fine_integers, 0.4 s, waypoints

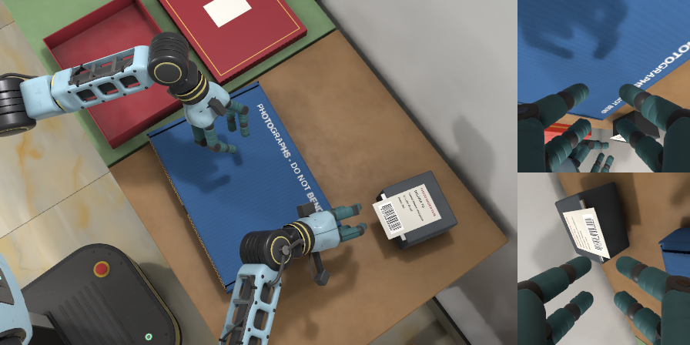R 629 -267 131, 80 -14 -58, -48 43 -76, 20, tips 19 -18 131, 19 18 131, -19 17 131, -19 -18 131. L 548 -6 144, 16 -51 -85, 95 30 0, 25, tips 19 21 131, 19 -21 131, -19 -20 131, -19 20 131. Base. Camera 331 -358 1221, 19 23 -95, 79 -61 1
62926,-26734,13063,-11518,19983,-7627,2026,1891,-1810,13095,1857,1836,13110,-1857,1748,13085,-1857,-1801,13109,54848,-585,14418,15644,21409,-4464,2548,1854,2083,13117,1857,-2085,13135,-1857,-1991,13084,-1857,2031,13124,0,0,0

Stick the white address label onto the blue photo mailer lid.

62257,-30355,12192,-14707,15961,-10205,1985,1890,-1857,13073,1857,1878,13066,-1857,1835,13084,-1857,-1791,13114,54952,-541,14432,15572,21449,-4503,2509,1855,2021,13045,1857,-2113,13108,-1857,-2021,13093,-1857,2010,13079,0,1,1
